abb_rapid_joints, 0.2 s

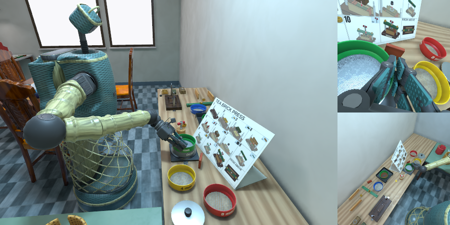R joints 114 76 49 134 24 73 91, 671 -432 93, 75 -32 -57, -33 -94 10, 5. Torso joints 561. Camera 633 -1196 689, -4 89 -46, 100 4 -1
MoveAbsJ [113.6,76.4,49.4,133.9,24.0,72.8,91.2], vmax, fine, tool0;
g_MoveTo 4.8;
Set_torso [560.9];

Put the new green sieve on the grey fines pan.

MoveAbsJ [113.7,76.4,49.4,133.9,24.1,72.8,91.2], vmax, fine, tool0;
g_MoveTo 20.8;
